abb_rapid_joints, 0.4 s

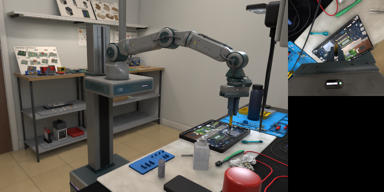R joints -7 72 -5 39 5 68 -145, 776 66 132, 2 1 -100, -53 -85 -2, 10. Torso joints 560. Base. Camera 1150 -848 409, -69 69 -23, 70 71 2
MoveAbsJ [-6.8,71.8,-5.0,38.7,5.4,68.4,-144.7], vmax, fine, tool0;
g_MoveTo 10.4;
Set_torso [559.7];
Set_base [0.0,0.0,0.0];

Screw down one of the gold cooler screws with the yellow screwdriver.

MoveAbsJ [-6.8,72.2,-5.0,38.7,5.4,68.1,-144.7], vmax, fine, tool0;
g_MoveTo 0.0;
